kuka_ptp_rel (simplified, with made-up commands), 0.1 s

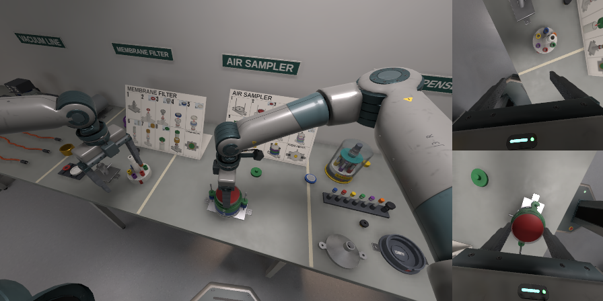R joints 94 10 -110 112 -94 71 12, 463 40 110, 0 0 -100, -100 -2 0, 87. L joints 111 72 -121 126 89 -78 119, 456 398 177, 0 0 -100, 92 -40 0, 120. Torso joints 752. Base. Camera 135 11 677, 68 7 -73, 11 -99 0

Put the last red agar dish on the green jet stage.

R: PTP_REL {A1 -0.13, A2 0.06, A3 -0.12, A4 0.08, A5 -0.20, A6 -0.07, A7 0.08}
R: GRIP(84.0)
